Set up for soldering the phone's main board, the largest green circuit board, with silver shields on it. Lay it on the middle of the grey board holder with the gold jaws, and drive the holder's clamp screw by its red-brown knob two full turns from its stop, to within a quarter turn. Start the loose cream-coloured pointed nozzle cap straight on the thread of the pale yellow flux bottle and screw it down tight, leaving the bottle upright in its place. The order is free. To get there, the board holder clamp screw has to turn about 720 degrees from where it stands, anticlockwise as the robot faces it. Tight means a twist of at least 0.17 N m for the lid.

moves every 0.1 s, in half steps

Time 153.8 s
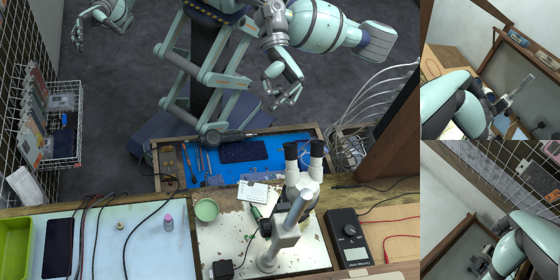C557 R433691458555500417418483445096t515488623i521606624m504606625r487607622e425760563 L543670384457546422411489543000t521456580i517453624m506456574r490460566e618673448

R503532500e491534486 L501532502e487524490
R503518503e489526483 L501518502e487512490
Re491510486
hold
hold
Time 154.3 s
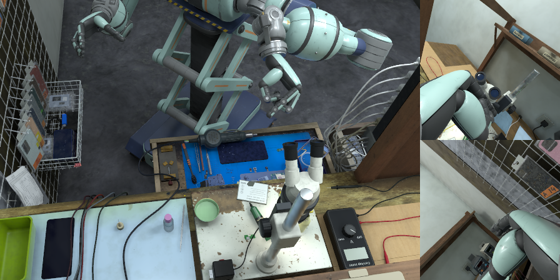C557 R433695458555500417418483445096t515488623i521606624m504606625r487607622e424766561 L543674383457546422411489543000t521456580i517453624m506456574r490460566e617678448

hold
hold
hold
L504502502502500499500
L506506501503502497500
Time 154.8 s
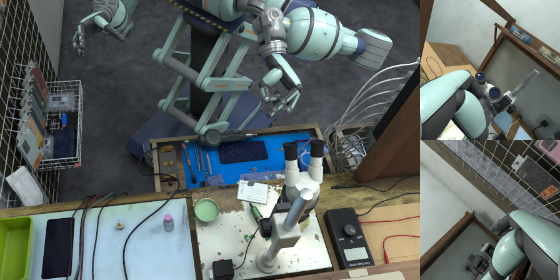C557 R433695458555500417418483445096t515488623i521606624m504606625r487607622e424766561 L543675383457546423410489543000t521456580i517453624m506456574r490460566e617678448

L509510498505504493500
L512514498506506492500
L512520498510508490500
L513524497511510488500
L515528496513512484500
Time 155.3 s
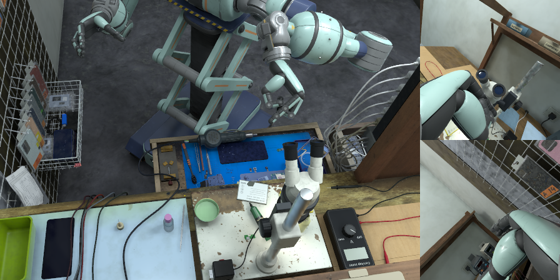C557 R433695458555500417418483445096t515488623i521606624m504606625r487607622e424766561 L545680382456555429413493548000t521456580i517453624m506456574r490460566e619682449

L517534496514514483500
L517538496516518482500
L517544496519520482500
L516548497519522482500
L516552500518526480500
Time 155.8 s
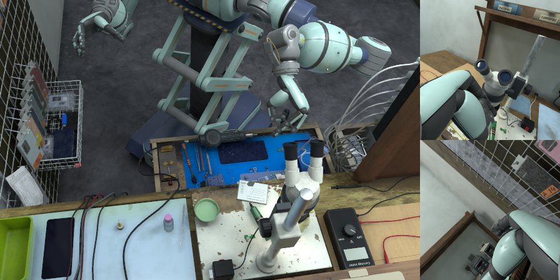C557 R433695458555501417418483445096t515488623i521606624m504606625r487607622e424766561 L549692382457572446421498561000t521456580i517453624m506456574r490460566e622689452

L514554501519530479500
Re496496495 L513558503520532481500e501526502
L509560505519536482500e498532501
L505562506516540482500e501530504
L502568509516542482500e497526503
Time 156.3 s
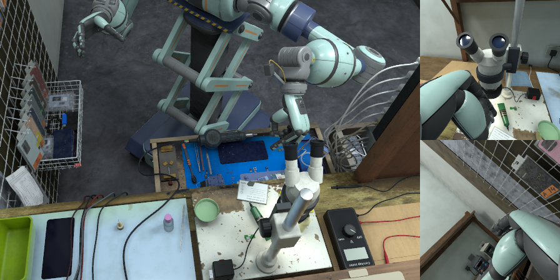C557 R433695457555501417418483445096t515488623i521606624m504606625r487607622e424766561 L551708383458587474443498582000t521456580i517453624m506456574r490460566e624702455

L499566511516544485500e497526503
L495564512513548487500e494530502
L490566516510550487500e490534500
L484564515507552489500e489530499
L478564518504554492500e490528500
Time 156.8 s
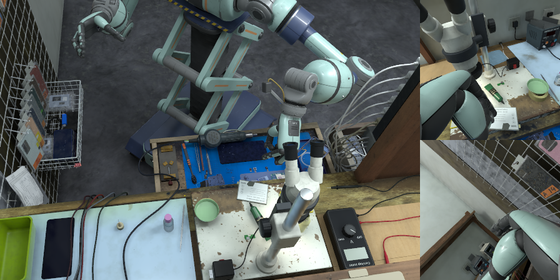C557 R433695458555500417418483445096t515488623i521606624m504606625r487607622e424766561 L548726387465594501483493598000t521456580i517453624m506456574r490460566e622716459

L474562519501554494500e483536498
L468558518497556497500e478536495
L463554518496556498500e475536492
L460552520492554499500e472536492
L454550520488554502500e470540491
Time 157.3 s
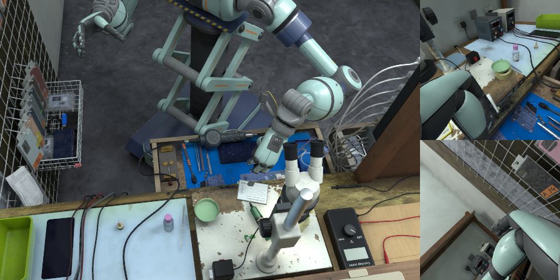C557 R433695458555501417418483445096t515488623i521606624m504606625r487607622e424766561 L539742392472595515533495594000t521456580i517453624m506456574r490460566e617729461

L451544519485552504500e466540489
L448540519484550505500e460542489
L447536517482546507500e458540490
L446532516481544508500e457536489
L444528517479542509500e457536489
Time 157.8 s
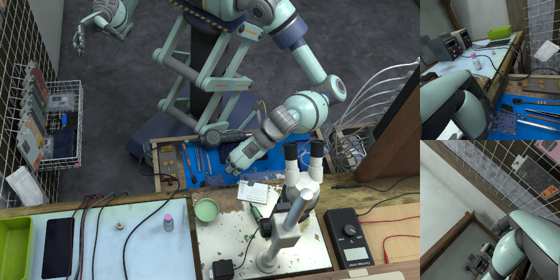C557 R433695458555500417418483445096t515488623i521606624m504606625r487607622e424766561 L525753396474596513571509570000t521456580i517453624m506456574r490460566e610740462

L446522516478538511500e454536488
L446520516478534511500e454534488
L449516516479532509500e454530488
L450512515479530509500e454526488
L455510514479526509500e457524489
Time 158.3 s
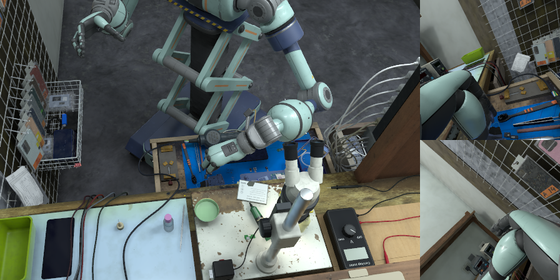C557 R433695458555500417418483445096t515488623i521606624m504606625r487607622e424766561 L510758399469595503587527541000t521456580i517453624m506456574r490460566e601748461

L458508511482522510500e460522489
L463504512484518508500e461518488
L466502509485516507500e463514489
L472502510487514506500
L478500508491510505500
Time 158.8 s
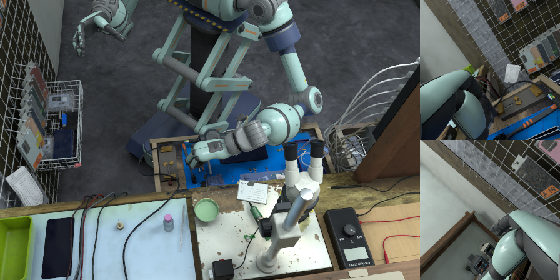C557 R433695458555500417418483445096t515488623i521606624m504606625r487607622e424766561 L499759401462592495590538520000t521456580i517453624m506456574r490460566e595752461

L485500507494508505500
L491500505495504504500
hold
hold
hold
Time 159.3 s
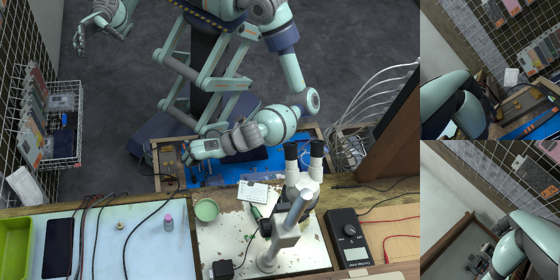C557 R433695458555500417418483445096t515488623i521606624m504606625r487607622e424766561 L497760402460591493590541516000t521456580i517453624m506456574r490460566e593753461

hold
hold
L503498503
L504496505
hold
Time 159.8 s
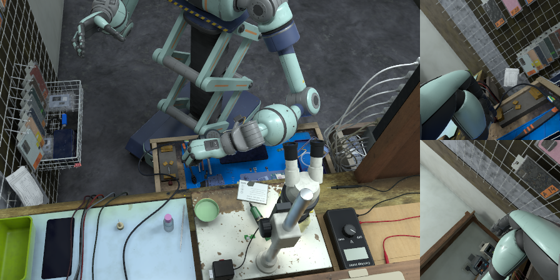C557 R433695458555500417418483445096t515488623i521606624m504606625r487607622e424766561 L497759402460591493590541516000t521456580i517453624m506456574r490460566e593753461

hold
hold
Rt504502501i500502499
Rt531521502i501510496m500507499r500502499
Rt555551491i503526485m500518496r499512496
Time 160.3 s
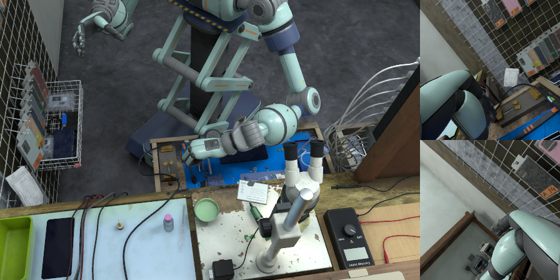C557 R433695458555500417418483445096t523492624i521606624m504608625r487607621e424766561 L497759402460591493590541516000t521456580i517453624m506456574r490460566e594753462

Rt556579471i505534477m500532489r497520491
Rt522590454i505529477m500537480r496533480
Rt491570459m501524485r496525482
Rt479539477i501506493m501511491
Rt488513493i499498502m500505496r499502497
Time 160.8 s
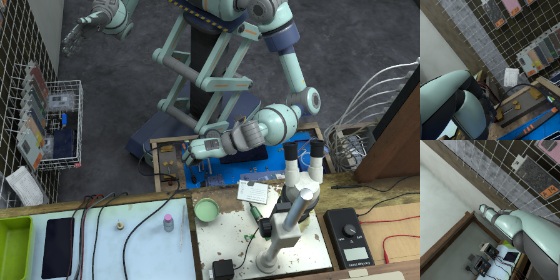C557 R433695458555500417418483445033t565597578i527643598m505648607r483641603e424766561 L497759402460591493590541516000t521456580i517453624m506456574r490460566e594753462

Rt493498504i494478519m499486510r500495504
Rt492483511i490446530m499439519r502456518
Rt483468512i491421524m501402492r505414499
Rt472457503i497429510m502413458r506410463
Rt470459493i500460499m501453451r505445445
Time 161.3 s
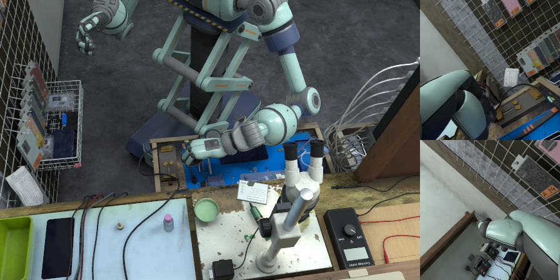C557 R433695458555501417418483445000t544573588i517566629m505556605r488556607e424766561 L497759402460591493590541516000t521456580i517453624m506456574r490460566e594753462

Rt479474493m500487474r502484460
Rm501499492
Rt497497498i500497499m501500497r500500495
R503500497499496506500t497497499i500494498 L500504503
R508506491500490516500m500500498 L495516504
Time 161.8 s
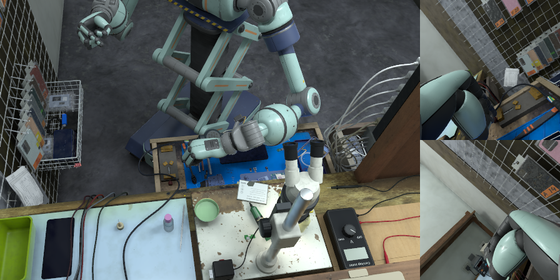C557 R434695457556501417419482445000t523546581i517551625m506544575r490540566e423766562 L497760402460591493590541516000t521456580i517453624m506456574r490460566e593753462

R510512484500484526500t498498499 L491526508
R510514481500482531500i500498500 L489530509
R513516481498480533500 L491528508
R515516480498478533500 L492524506
R515514480500478531500 L494518505
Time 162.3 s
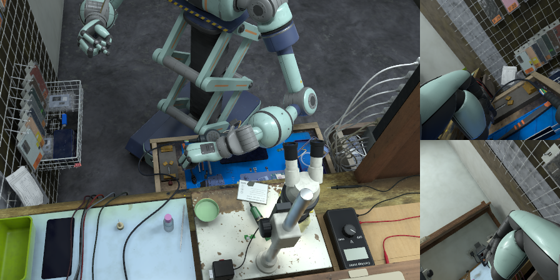C557 R437700452567517428437462433000t521544580i517546624m506544574r490540566e407756565 L494767403460591493590541516000t521456580i517453624m506456574r490460566e592756464

R513514481501480533500
R513516481499480534500 L501502502
R516514482498480533500
R518514480500480531500
R518516480501480533500
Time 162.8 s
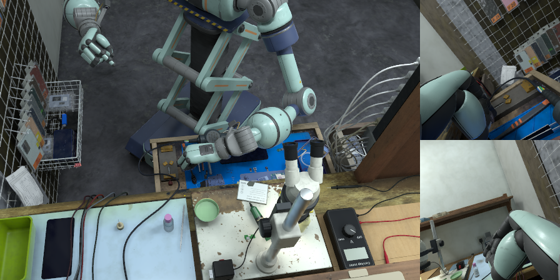C557 R440705447571538440464447424000t521544580i517546624m506544574r490540566e392739564 L494768403460591493590541516000t521456580i517453624m506456574r490460566e591756465

R518518478501480533500
R521520475500480531500
R526524471498478533500
R530528468499478534500
R534532462501480533500
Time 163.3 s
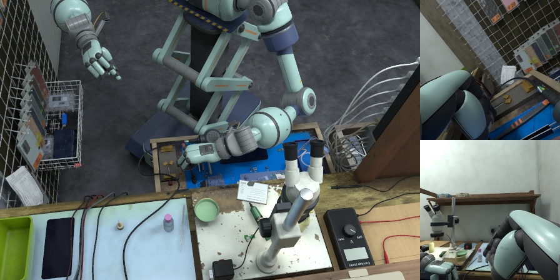C557 R445713439566558453496440420000t521544580i517546624m506544574r490540566e385724554 L494768403460591493590541516000t521456580i517453624m506456574r490460566e591756465

R539540456501480533500
R543548449498480533500
R549556440498480533500
R552562434498482530500
R554564433500486526500
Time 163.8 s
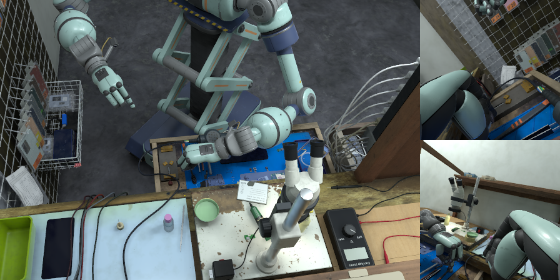C557 R455727424555576464527443422000t521544580i517546624m506544574r490540566e393723534 L494768403460591493590541516000t521456580i517453624m506456574r490460566e591756465

R554566433499488521500
R551566433500490518500
R551568433500492516500
R554566433499494514500e583510424
R553566436499492514500
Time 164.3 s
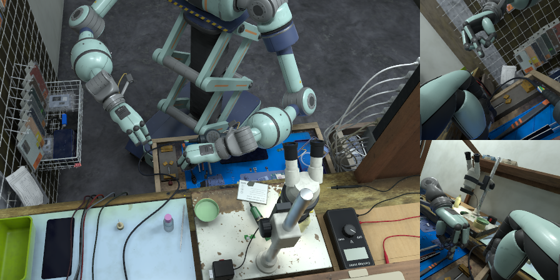C557 R468746405545584469543449425000t521544580i517546624m506544574r490540566e411726515 L494768403460591493590541516000t521456580i517453624m506456574r490460566e591756464

R549562437499492514500
R545554445499494514500e596490434
R534540459499496511500e576478448
R519522476498498507500e556480462
R508508494
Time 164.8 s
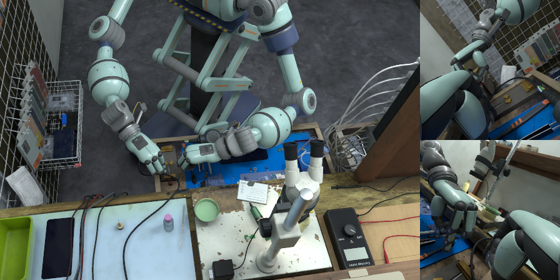C557 R478760392539588471552453429000t521544580i517546624m506544574r490540566e429724502 L494768403460591493590541516000t521456580i517453624m506456574r490460566e591756464

R503498503
hold
hold
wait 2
R501494507
hold
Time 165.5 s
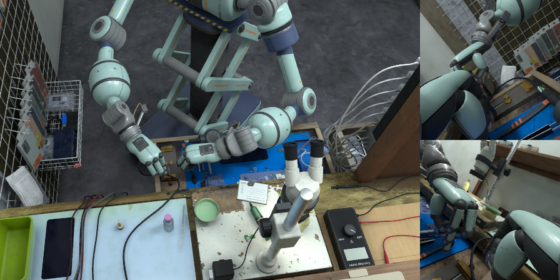C557 R478760391539588471552453429000t521544580i517546624m506544574r490540566e429724502 L494768403460591493590541516000t521456580i517453624m506456574r490460566e591756465

R502494506
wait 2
R502500506501502502500 L497510505
R503504503504504502500 L495522509498502501500
R504506502506504501500e521490485 L493526511
R504506502504504499500 L491522508500500503500
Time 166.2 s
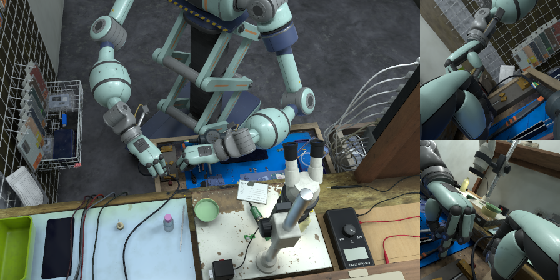C557 R479761391538588473551455427000t521544580i517546624m506544574r490540566e430723501 L492772405459591493590541515000t521456580i517453624m506456574r490460566e591758466

R503506500503506500500e521490485 L491514505
R503508500504506502500e524488485 L491504502
R503506500504504502500e527490486 L493498501
R503506503504504502500e525496487 L493498501
R503506503504504502500e527496488 L493498501
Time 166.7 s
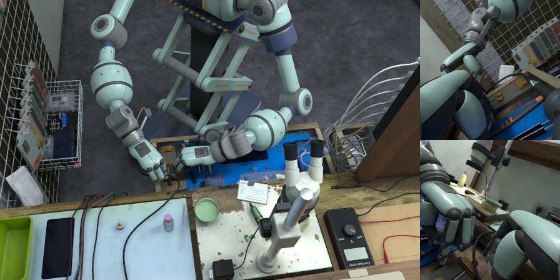C557 R479764390536590474548458423000t521544580i517546624m506544574r490540566e431720499 L490774405458591493589542515000t521456580i517454624m506456574r490460566e589759466

R504506502503506500500e528496487 L494498502
R505506503503504500500e528496487 L496498501
R503502503503504500500 L494500499
L496500501
L497500503i499496501
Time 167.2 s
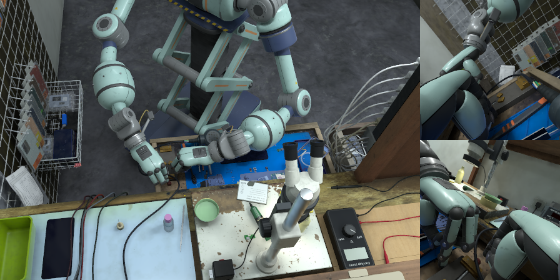C557 R479766389536590476545460420000t521544580i517546624m506544574r490540566e433718498 L489774404458591493589542515000t521457580i518457623m506456574r490460566e588759466

hold
Li499495502
R501498507 Li499494502
R498510510
R493522511 Li499492503
R495520512
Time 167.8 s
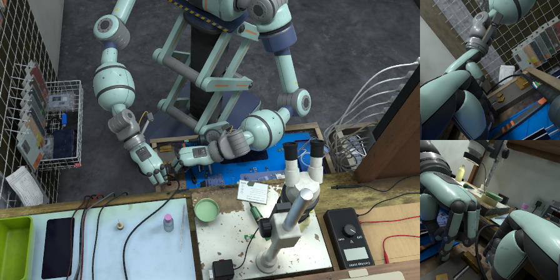C557 R479769389536590476546460420000t521544580i517546624m506544574r490540566e434720498 L488774405458591493589542515000t521457581i518457623m506456574r490460566e587759466

R502510512
R506502511 Li498489503
R510500510 Li498488504
R513500510
R517498512i500502501
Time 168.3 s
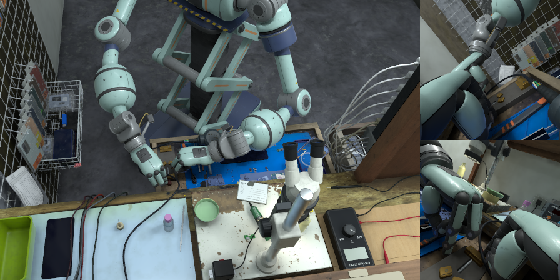C557 R479771389536590475545460420000t521544580i518546624m506544574r490540566e434721498 L489774405459591493590542515000t521457580i518457623m506456574r490460566e588759466

R519496510 Li497486504
R519496510i500503501
R522498511 Li497484505
R520502512i499503501 Li496481505
R512504508501500502500
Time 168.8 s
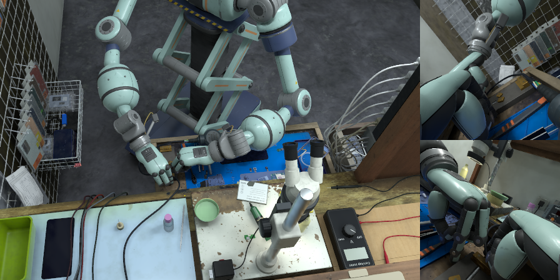C557 R483772390536590476546460420000t521544580i517549625m506544574r490540566e434721498 L489774405459591493590542515000t521456580i518456623m506456574r490460566e588759466

R506500508 Li496482504
R506492508 Li497483504
R504484507i500499500
R494478505 Li497482504
R483480504i500499500
